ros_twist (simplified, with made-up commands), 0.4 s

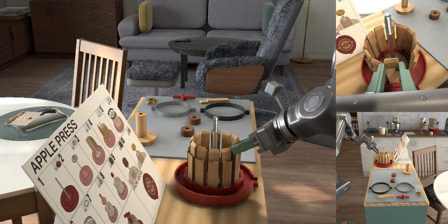R 137 613 130, 80 -2 -60, -3 -100 0, 23. Base. Camera -258 1418 561, 56 -74 -36, -80 -60 -1

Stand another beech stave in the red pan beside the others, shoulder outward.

twist: {linear: {x: 0.000, y: 0.000, z: -0.024}, angular: {x: 0.00, y: 0.00, z: 0.00}}
gripper: {position: 0.000}
cmd_vel: {linear: {x: 0.000, y: 0.000}, angular: {z: 0.000}}
